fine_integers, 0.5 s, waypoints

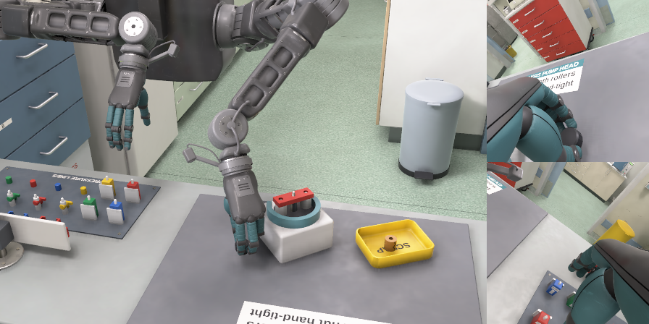R 451 89 177, 0 0 -100, 100 0 0, 96, tips 15 -12 123, 21 106 124, 4 106 125, -13 107 122. L 625 378 54, 0 1 -100, -82 -57 0, 21, tips 16 -29 124, 23 -65 125, 6 -66 125, -10 -41 62. Camera 1470 642 753, -83 -25 -50, -27 96 -3
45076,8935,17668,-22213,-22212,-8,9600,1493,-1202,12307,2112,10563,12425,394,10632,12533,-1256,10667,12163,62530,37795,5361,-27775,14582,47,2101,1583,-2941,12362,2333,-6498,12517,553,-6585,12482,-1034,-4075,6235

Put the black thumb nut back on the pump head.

45097,8947,17750,-22215,-22211,-5,9600,1492,-1200,12307,2112,10562,12425,393,10631,12533,-1256,10666,12164,60677,39548,13364,-30062,8965,3,640,1668,-4483,11977,2253,-5581,12310,594,-5688,12195,-1035,-4198,5665
